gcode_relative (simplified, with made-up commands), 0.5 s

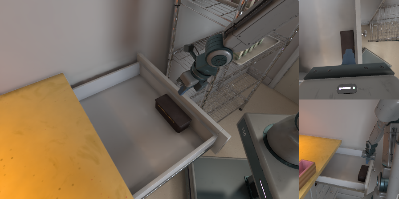R 411 -179 157, 29 -16 -94, -78 -62 -14, 0. Camera 521 281 651, 2 -64 -77, -100 -5 2

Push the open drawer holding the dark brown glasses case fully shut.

G91 G1 X-53.2 Y-27.4 Z-7.5 A5.1 B-2.0 C1.6 S0.0
